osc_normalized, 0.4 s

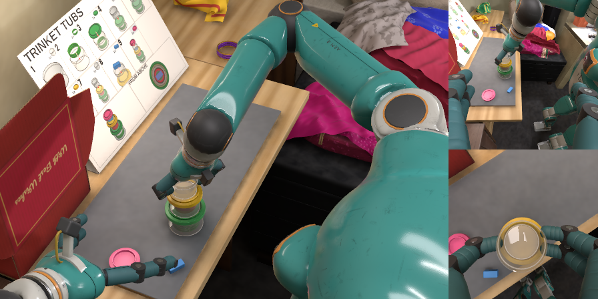R 423 -220 117, 33 -27 -90, -59 -81 3, 43, tips 0 -33 131, 12 27 131, -12 27 130. L 394 78 305, -18 -89 -43, -98 16 7, 126, tips 0 75 145, 12 -74 147, -12 -74 147. Base. Camera 80 581 1048, 22 -68 -70, -95 -32 1

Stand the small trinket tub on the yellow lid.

[-0.003, 0.004, -0.016, 0.000, 0.000, 0.000, 0.28, 0.000, -0.045, 0.024, 0.000, 0.039, 0.008, 0.000, 0.036, 0.008, 0.000, 0.000, 0.000, 0.000, 0.000, 0.000, -1.00, 0.000, 0.000, 0.000, 0.000, 0.000, 0.000, 0.000, 0.000, 0.000, 0.000, 0.000, 0.000]
